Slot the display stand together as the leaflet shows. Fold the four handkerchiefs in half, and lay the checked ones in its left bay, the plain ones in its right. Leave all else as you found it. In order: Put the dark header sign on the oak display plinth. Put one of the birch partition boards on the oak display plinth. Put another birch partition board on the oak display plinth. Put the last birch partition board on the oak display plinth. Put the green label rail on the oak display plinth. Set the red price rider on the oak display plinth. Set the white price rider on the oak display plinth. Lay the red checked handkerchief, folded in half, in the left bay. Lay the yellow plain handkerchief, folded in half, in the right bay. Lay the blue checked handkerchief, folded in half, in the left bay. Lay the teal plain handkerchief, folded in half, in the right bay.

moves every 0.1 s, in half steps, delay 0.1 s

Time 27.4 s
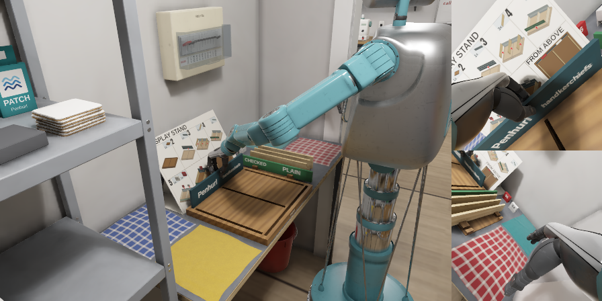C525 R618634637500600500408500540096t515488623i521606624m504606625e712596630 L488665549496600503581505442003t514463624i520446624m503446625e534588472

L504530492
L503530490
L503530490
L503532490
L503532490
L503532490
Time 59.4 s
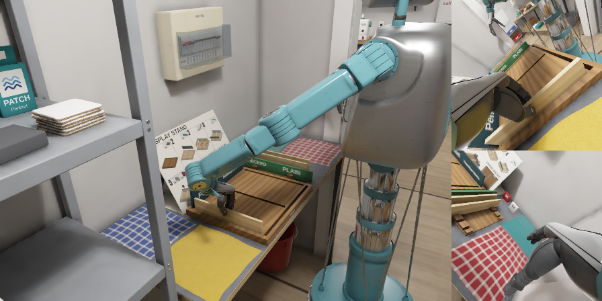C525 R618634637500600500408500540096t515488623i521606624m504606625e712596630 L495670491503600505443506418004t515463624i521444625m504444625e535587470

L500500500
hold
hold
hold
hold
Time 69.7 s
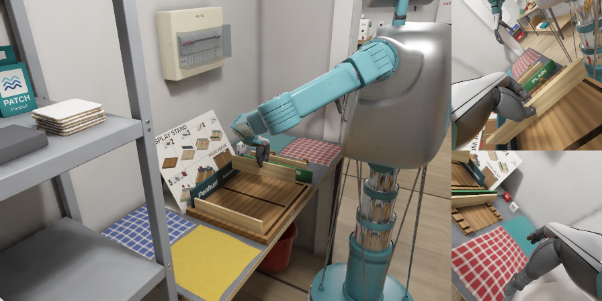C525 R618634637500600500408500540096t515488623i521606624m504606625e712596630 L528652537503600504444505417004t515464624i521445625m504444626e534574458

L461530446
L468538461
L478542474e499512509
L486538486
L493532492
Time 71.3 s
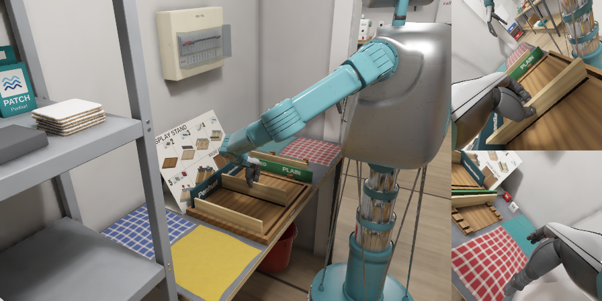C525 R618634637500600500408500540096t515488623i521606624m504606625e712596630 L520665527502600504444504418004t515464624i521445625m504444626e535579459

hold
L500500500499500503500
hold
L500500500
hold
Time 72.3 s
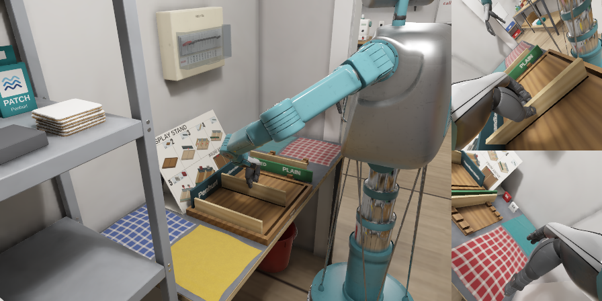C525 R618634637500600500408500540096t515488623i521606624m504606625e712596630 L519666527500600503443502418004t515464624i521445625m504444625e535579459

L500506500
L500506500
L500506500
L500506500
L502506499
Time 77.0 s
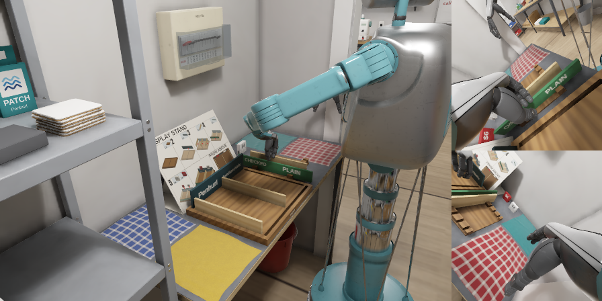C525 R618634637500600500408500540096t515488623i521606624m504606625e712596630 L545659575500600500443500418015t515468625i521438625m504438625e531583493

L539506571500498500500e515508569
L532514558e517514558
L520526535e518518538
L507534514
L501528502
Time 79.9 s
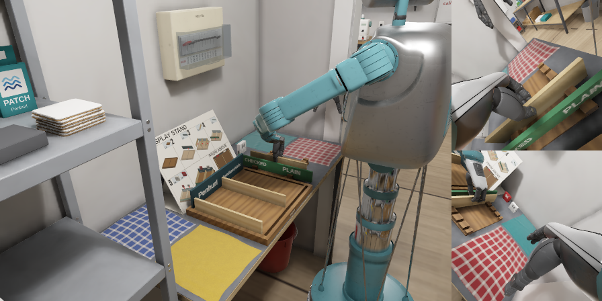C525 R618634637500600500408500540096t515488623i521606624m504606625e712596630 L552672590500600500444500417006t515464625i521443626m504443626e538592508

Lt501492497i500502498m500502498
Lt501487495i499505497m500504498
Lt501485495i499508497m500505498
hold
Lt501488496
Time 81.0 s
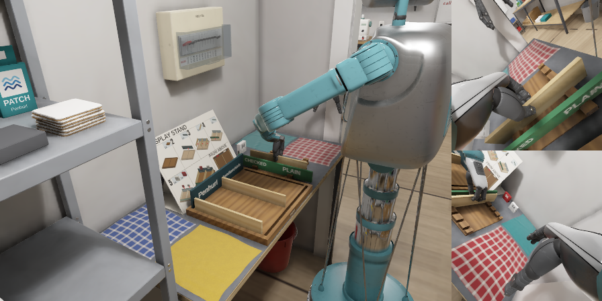C525 R618634637500600500408500540096t515488623i521606624m504606625e712596630 L552669590500600500444500417004t515462624i521443625m504443625e537590507

L500452500
L501442497e476464488
L499442485e475462477
L495450470e476468464
L492470450501500497500e480480448
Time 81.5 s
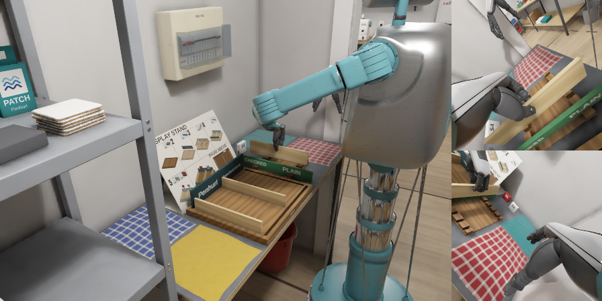C525 R618634637500600500408500540096t515488623i521606624m504606625e712596630 L552655586500600500444500417004t515462624i521443625m504443625e531582501

L491488435
L488500428502500499500
L484506429502502499500
L477514438
L474522448
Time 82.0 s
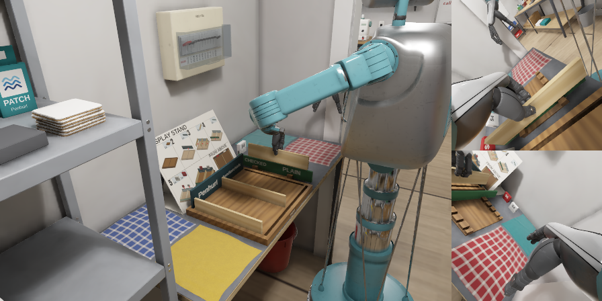C525 R618634637500600500408500540096t515488623i521606624m504606625e712596630 L548655569501600502443502418004t515462624i521443625m504443625e529580484

L478530463
L483536478
L491534493
L497528499
L500518500
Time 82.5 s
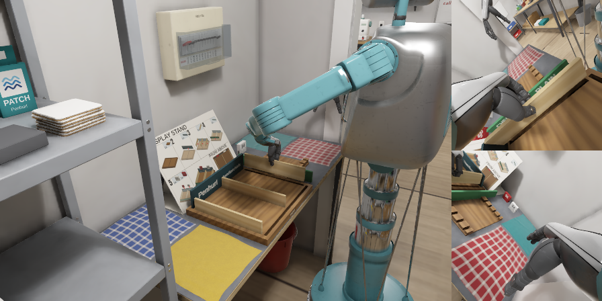C525 R618634637500600500408500540096t515488623i521606624m504606625e712596630 L544664563501600502443502418004t515462624i521443625m504443625e531584481

L498512501
hold
hold
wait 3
L500500500
L499502498501500497500
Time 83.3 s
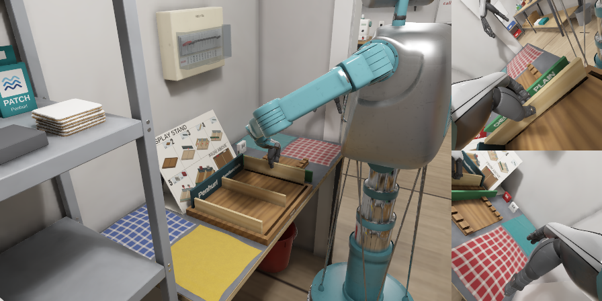C525 R618634637500600500408500540096t515488623i521606624m504606625e712596630 L544665563501600502443502418004t515462624i521443625m504443625e532585481

L499504498503500497500
L499504498
L499502498502502499500
L498502501501502497500
hold
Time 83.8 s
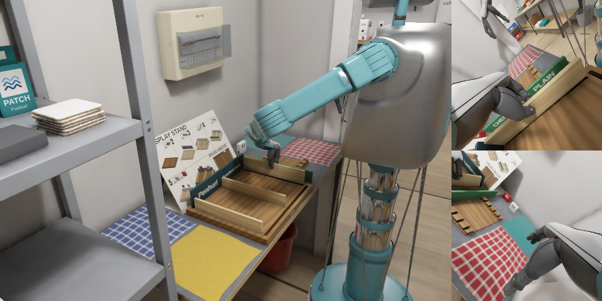C525 R618634637500600500408500540096t515488623i521606624m504606625e712596630 L544666563503600503443504418004t515462624i521443625m504443625e532586481

L500500500502500499500
hold
hold
hold
L500502500
L500504500
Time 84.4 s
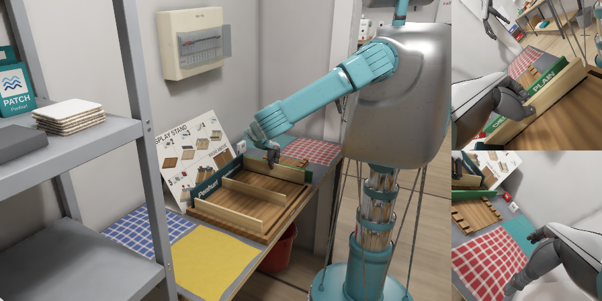C525 R618634637500600500408500540096t515488623i521606624m504606625e712596630 L544666563503600504443505418004t515462624i521443625m504443625e532587481

L500506500
L500506500
L500506500
L500506500
L500506500
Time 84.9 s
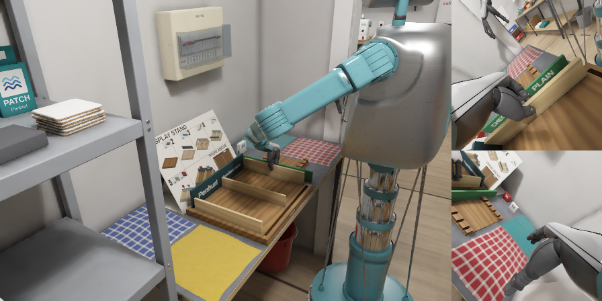C525 R618634637500600500408500540096t515488623i521606624m504606625e712596630 L544668563503600504443505418004t515462624i521443625m504443625e533588481

L500506500
L500504500
L500504500
L500506500e498496505
L500506500
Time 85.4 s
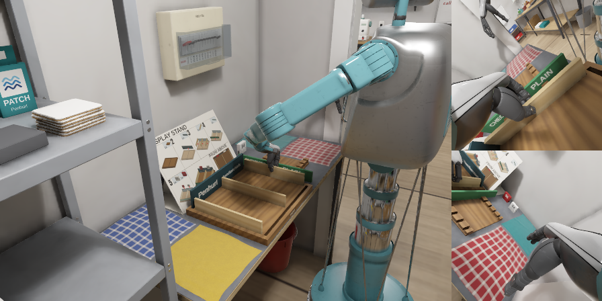C525 R618634637500600500408500540096t515488623i521606624m504606625e712596630 L544670563503600504443505418004t515462624i521443625m504443625e533588482

L500506500
L500506500
L500506500
L500508500
L500500500t500489496i500509496
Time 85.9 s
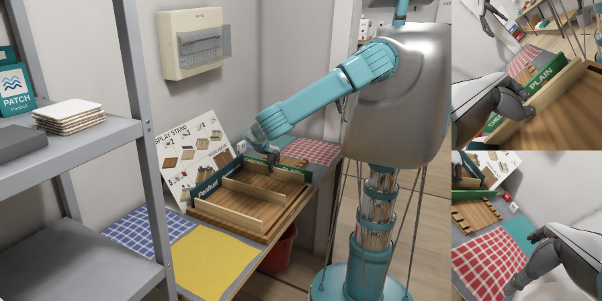C525 R618634637500600500408500540096t515488623i521606624m504606625e712596630 L544671563503600504443506418004t515462624i521443625m504443625e533588482

hold
hold
hold
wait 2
Lt500491498i499505499m500503499
Lt500497500i500502500m500501500
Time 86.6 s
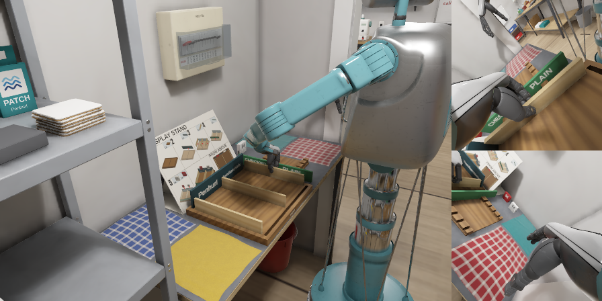C525 R618634637500600500408500540096t515488623i521606624m504606625e712596630 L544671563503600504443505418005t515463624i522444625m504443625e533588482

Lt500501500i500499500m500499500
Lt500501500m500499500
Lt500502499i500498499m500498499
Lt500502500i500498500m500497500
L500500500t500504500i500496500m500496500
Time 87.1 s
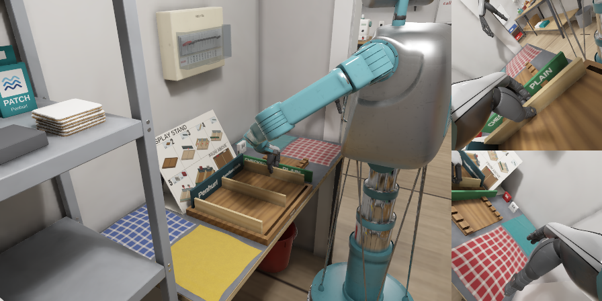C525 R618634637500600500408500540096t515488623i521606624m504606625e712596630 L544671563503600504443505418010t515466624i522441625m504441625e533588482

Lt500504500m500496500
hold
hold
Li500499500
hold
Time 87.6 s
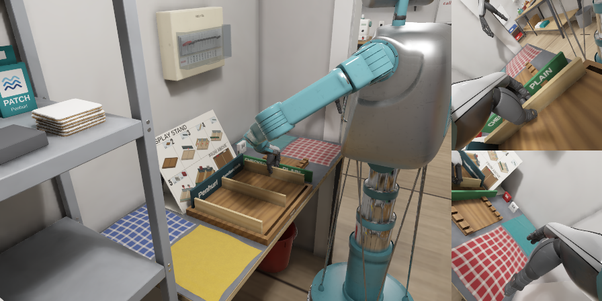C525 R618634637500600500408500540096t515488623i521606624m504606625e712596630 L544671563503600504443505418017t515469624i522438625m504437625e533588482

hold
hold
L500494500
L500488500
L500478500
L500468500
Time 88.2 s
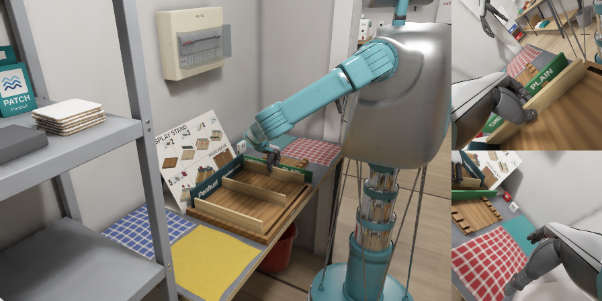C525 R618634637500600500408500540096t515488623i521606624m504606625e712596630 L544669563503600504443505418017t515469624i522437625m504437625e533587481

L498462507
L498462518498500501500
L499476532
L497492544496498501500
L495500549497498503500
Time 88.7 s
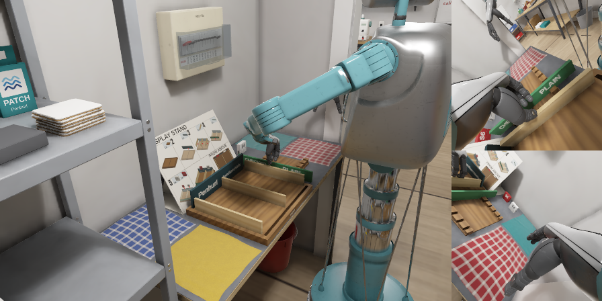C525 R618634637500600500408500540096t515488623i521606624m504606625e712596630 L543661568503600503443504418017t515469624i522437625m504437625e531584486

L495500551
L495502549499500503500
L495504549497498503500
L495512544e507502553
L497522537498500501500
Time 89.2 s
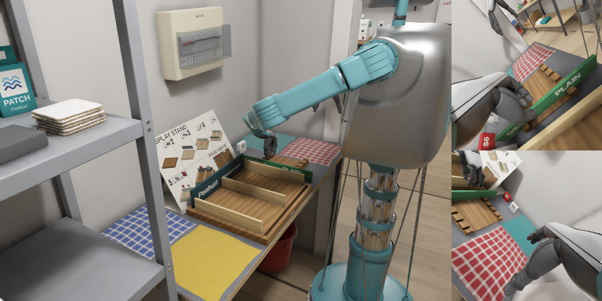C525 R618634637500600500408500540096t515488623i521606624m504606625e712596630 L542662581500600500444501417017t515469624i522437625m504437625e532585499

L498534522498500501500
L499540509
L499536503
L500532500
L500526500
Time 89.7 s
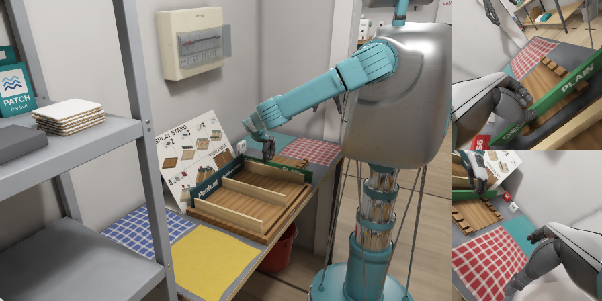C525 R618634637500600500408500540096t515488623i521606624m504606625e712596630 L541670585500600499444500417017t515469624i522437625m504437625e537591506

L499520498
L500514500
hold
L500504500
hold
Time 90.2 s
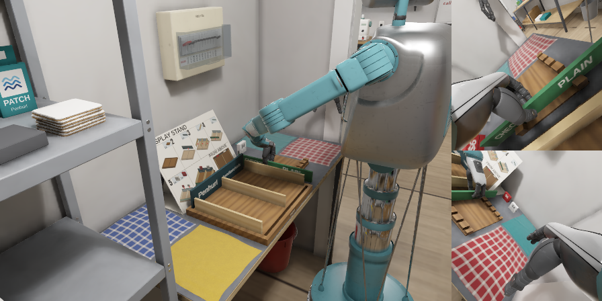C525 R618634637500600500408500540096t515488623i521606624m504606625e712596630 L541675585500600500444500417017t515469624i522437625m504437625e538593506

hold
hold
Lt500495500i499503500m500504500
hold
Lt500495500m500504500
Lt500496500i500503500m500505500
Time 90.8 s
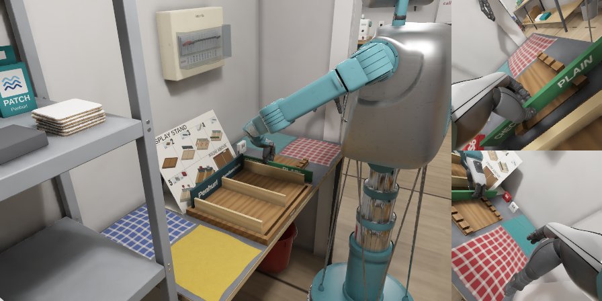C525 R618634637500600500408500540096t515488623i521606624m504606625e712596630 L541675585500600499444500417010t515465624i521440625m504441625e538593506

Lt500496500i500503500
Lt500501500i500503501m500500501
Li500504501m500499500
Li500505500
Lt501495499i500503499m500502499
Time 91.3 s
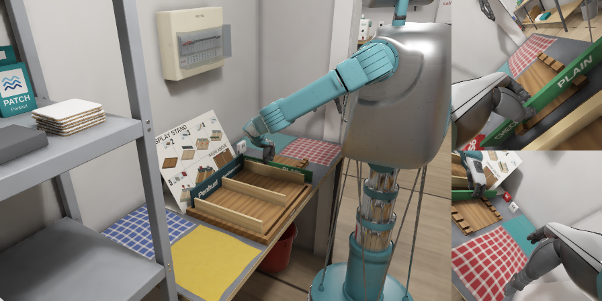C525 R618634637500600500408500540096t515488623i521606624m504606625e712596630 L541675585500600500444500417008t515466625i521444626m504442626e538593506

Lt501487496i500505497m500505498
Lt502481494i500509496m500507498
Lt502481493i499512495m500506497
Lm501506497
hold
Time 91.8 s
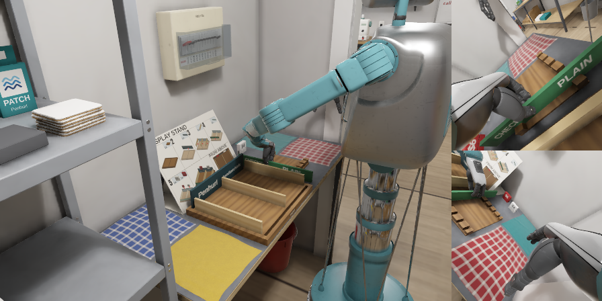C525 R618634637500600500408500540096t515488623i521606624m504606625e712596630 L541675585500600499444500417004t515462624i521444625m504443625e538593506

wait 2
L500494500
L502488499
L500480500
L500472500
L502462499
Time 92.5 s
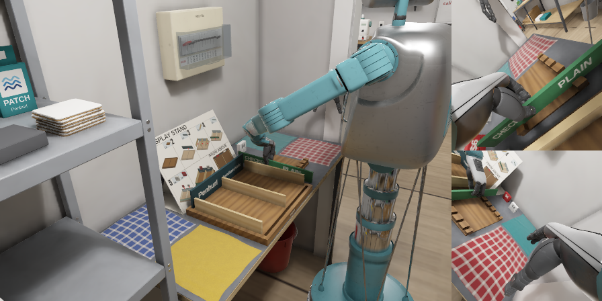C525 R618634637500600500408500540096t515488623i521606624m504606625e712596630 L542672585500600500444500417004t515462624i521444625m505444625e537591505

L502458499
L502456499
L499456498e481470490
L502456499
L502456499
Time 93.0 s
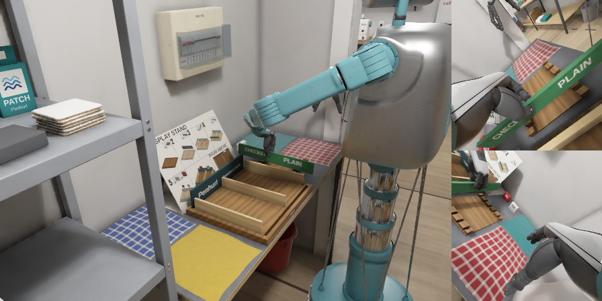C525 R618634637500600500408500540096t515488623i521606624m504606625e712596630 L542661585500600500444500417004t515462624i521444625m505444625e532584502

L502456499
L499458498
L502462499
L502466499
L500476500
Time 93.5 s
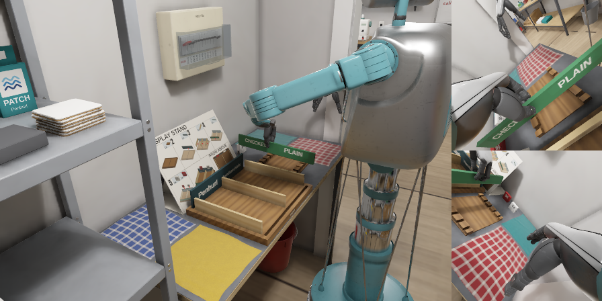C525 R618634637500600500408500540096t515488623i521606624m504606625e712596630 L542650585500600500444500417004t515462624i521444625m505444625e529578499

L500486500
hold
L500498500
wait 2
L501500497500498500500
L502500493500496500500
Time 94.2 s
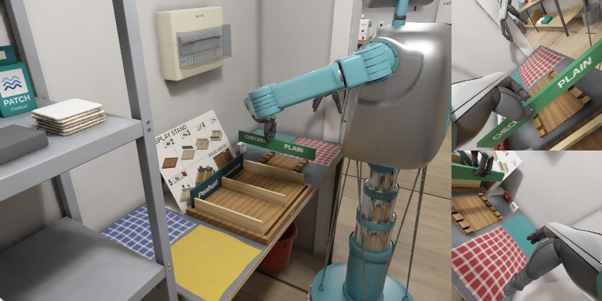C525 R618634637500600500408500540096t515488623i521606624m504606625e712596630 L542647585500600500444500417004t515462624i521444625m505444625e529577498

L501498485500492500500
L502498478500488500500
L506498470500482500500e491484465
L508500463500478500500
L507500457500476500500
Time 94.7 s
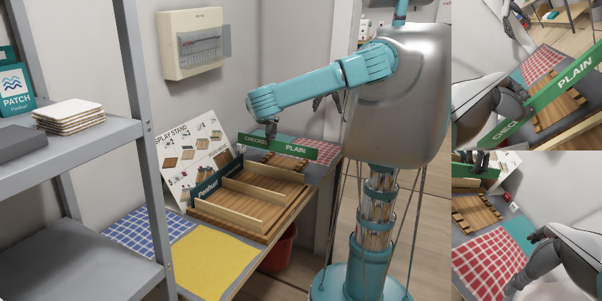C525 R618634637500600500408500540096t515488623i521606624m504606625e712596630 L543647579500600500454499411004t515462624i521444625m505444625e527575490

L507498455500474500500
L508498452500472500500
L508500452499472498500
L507500450499474498500
L506500449500474500500
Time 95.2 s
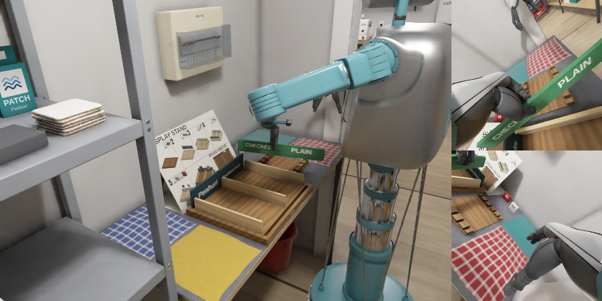C525 R618634637500600500408500540096t515488623i521606624m504606625e712596630 L545647566500600500477500403004t515462624i521444625m505444625e528574475

L506500447500472500500
L506502447500472500500
L505502449500472500500
L503502450500472500500
L503502450500472500500
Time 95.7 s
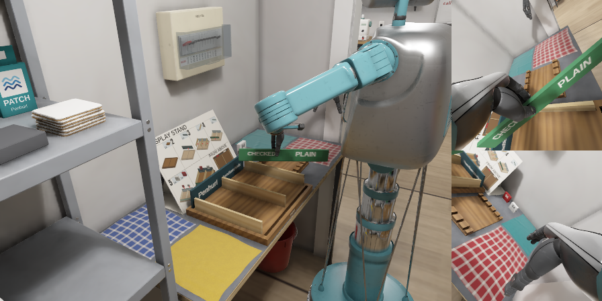C525 R618634637500600500408500540096t515488623i521606624m504606625e712596630 L547647552500600500503500400004t515462624i521444625m505444625e533575460

L502502448499474498500
L502504444499474498500
L501504444500472500500
L501504444500472500500
L501504444500472500500
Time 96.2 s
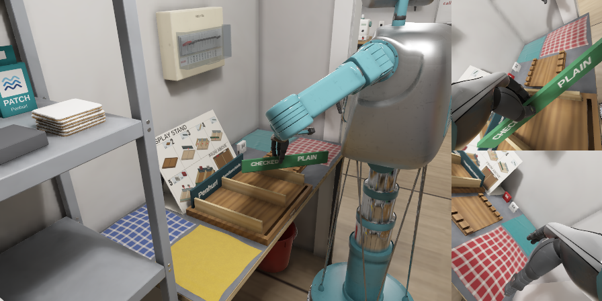C525 R618634637500600500408500540096t515488623i521606624m504606625e712596630 L547648538500600500528500404004t515462624i521444625m505444625e539573447

L501504446500474500500
L503502450500474500500
L503502452500472500500
L502504452500472500500
L501506446501474497500
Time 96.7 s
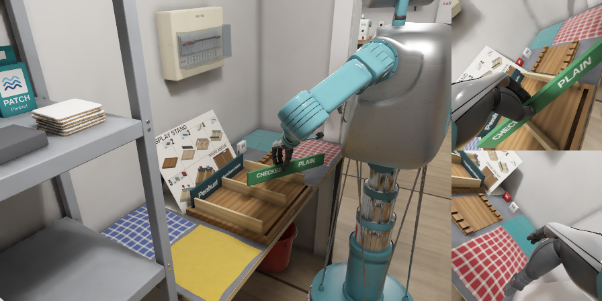C525 R618634637500600500408500540096t515488623i521606624m504606625e712596630 L547649524500600501552501414004t515462624i521444625m505444625e545568438

L503508439503474497500
L503508439504472499500
L502508444506472498500
L502508448505474496500
L503510452505474496500t501483494m500507497
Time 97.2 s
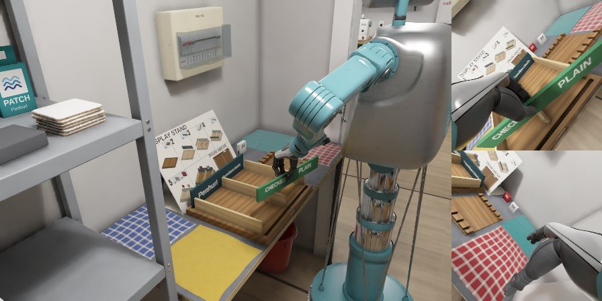C525 R618634637500600500408500540096t515488623i521606624m504606625e712596630 L548651509501600504572502430004t515462624i521444625m505444625e550560431

L502518459504476499500
L501524468504480499500
L499536479
L498544490
L497542499
